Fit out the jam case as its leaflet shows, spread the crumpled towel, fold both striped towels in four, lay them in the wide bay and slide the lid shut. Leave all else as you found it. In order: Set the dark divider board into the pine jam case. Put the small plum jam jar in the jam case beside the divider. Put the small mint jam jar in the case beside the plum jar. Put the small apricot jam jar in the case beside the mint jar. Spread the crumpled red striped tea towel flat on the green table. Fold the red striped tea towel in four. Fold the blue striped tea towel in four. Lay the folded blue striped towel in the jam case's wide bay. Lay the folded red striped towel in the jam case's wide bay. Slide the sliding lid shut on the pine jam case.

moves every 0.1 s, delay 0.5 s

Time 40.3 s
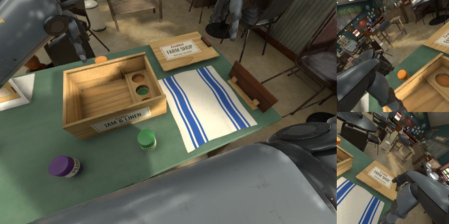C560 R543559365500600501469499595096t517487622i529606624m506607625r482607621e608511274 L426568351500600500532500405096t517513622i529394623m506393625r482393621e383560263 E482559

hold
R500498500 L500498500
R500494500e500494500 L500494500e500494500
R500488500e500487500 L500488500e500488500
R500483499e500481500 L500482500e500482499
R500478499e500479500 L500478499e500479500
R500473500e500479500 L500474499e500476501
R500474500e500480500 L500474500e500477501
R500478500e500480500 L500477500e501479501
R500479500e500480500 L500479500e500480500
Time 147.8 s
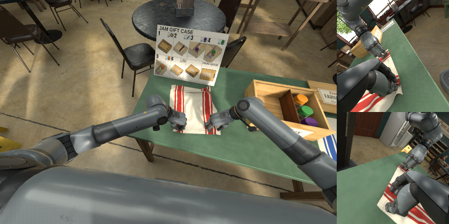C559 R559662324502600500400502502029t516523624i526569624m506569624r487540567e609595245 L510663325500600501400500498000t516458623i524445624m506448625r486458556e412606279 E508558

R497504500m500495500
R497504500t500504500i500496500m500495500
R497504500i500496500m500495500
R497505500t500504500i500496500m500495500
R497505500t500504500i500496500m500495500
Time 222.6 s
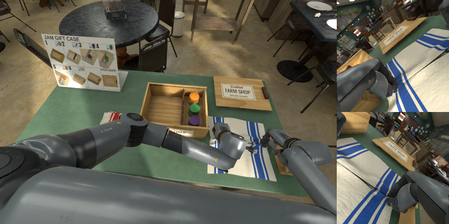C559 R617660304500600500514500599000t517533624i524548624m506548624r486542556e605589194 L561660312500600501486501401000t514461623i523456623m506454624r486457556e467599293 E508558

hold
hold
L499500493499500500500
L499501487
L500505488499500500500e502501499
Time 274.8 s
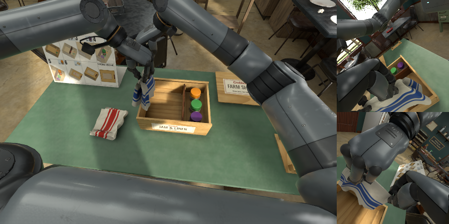C559 R477588367500600500401500512000t517540624i524554624m506551625r486543556e561560304 L474587340500600500401500512000t515467623i524450625m506452624r486457556e384539288 E508558

hold
hold
hold
hold
hold
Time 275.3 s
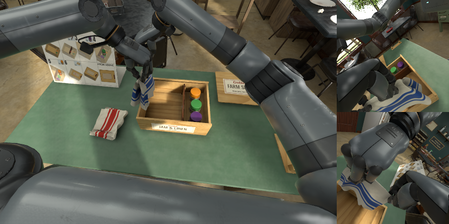C559 R477588368500600500401500512000t517540624i524554624m506551625r486543556e560560304 L474587340500600500401500512000t515467623i524450625m506452624r486457556e384539287 E508558

hold
hold
R500500500
hold
hold
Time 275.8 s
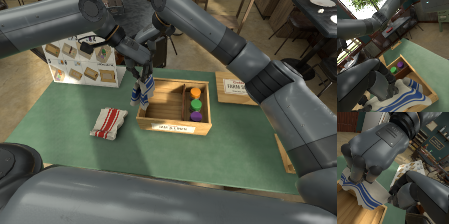C559 R477588368500600500401500512000t517540624i524554624m506551625r486543556e560560304 L474587340500600500401500512000t515467623i524450625m506452624r486457556e384539287 E508558

hold
hold
hold
R512505499 L511506498e504500506
R522512498 L522513497
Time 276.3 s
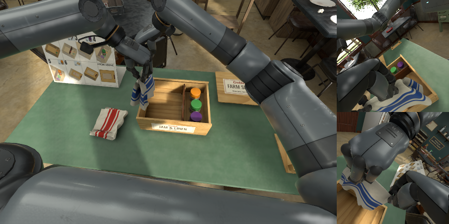C559 R477588368500600500401500512000t517540624i524554624m506551625r486543556e560560304 L474587340500600500401500512000t515467623i524450625m506452624r486457556e384539287 E508558

R521523498 L522523498
R513532499e512514494 L513532499
R502538500 L501537499
R492538500 L491538500
R483536501 L483536500
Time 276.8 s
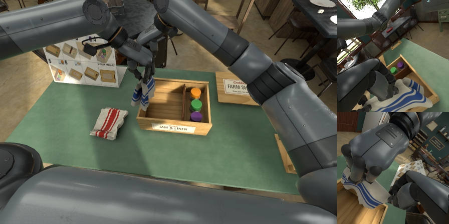C559 R480589367500600500401500512000t517540624i524554624m506551625r486543556e562561304 L477589340500600500401500512000t515467623i524450625m506452624r486457556e385539289 E508558

R482533502 L481534501
R493533500500500498500 L492534500500500498500
R507535499500500496500 L506536499500500496500
R517534499500500495500 L517535498500500495500e506517507
R521533498500500495500 L522534497500499495500
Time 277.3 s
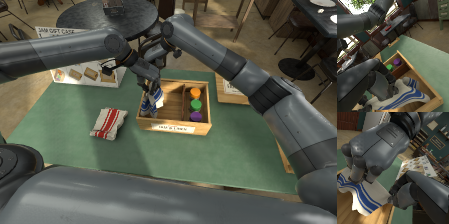C559 R482607367500600499401500512000t517540624i524554624m506551625r486543556e565569301 L479607339500600499401500512000t515467623i524450625m506452624r486457556e387546292 E508558

R523530498500500494500 L524531497500500494500
R524528497500500492500 L524528496500500492500
R525525497499500491500 L524525496499500491500
R525523497499500490500e506500499 L526524496499500490500
R526521498499500491500e506499499 L527522497499500490500
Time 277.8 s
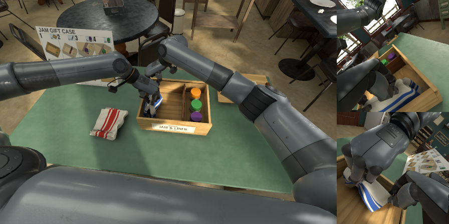C559 R483626367506600499401506512000t517540624i524554624m506551625r486543556e561574300 L480625339506600499401506512000t515467623i524450625m506452624r486457556e387554291 E508558

R526519498499500492500 L526520497500499491500
R524517498499500493500 L524517497500499493500
R520513498500500494500 L521514497500500495500
R511507499 L512508498500500497500
hold
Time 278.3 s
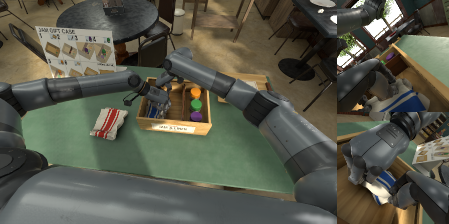C559 R497640365521598498403522511000t517540624i524554624m506551625r486543556e565578298 L494639338521598497403521511000t515467623i524450625m506452624r486457556e393567295 E508558

R500500500
hold
hold
Rt505531485i499485494m500484491 L501500499t506466486i499518492m500513492
Rt503518492i500494497m500494495r500499504 Lt504478492i499507496m500503496r500501503
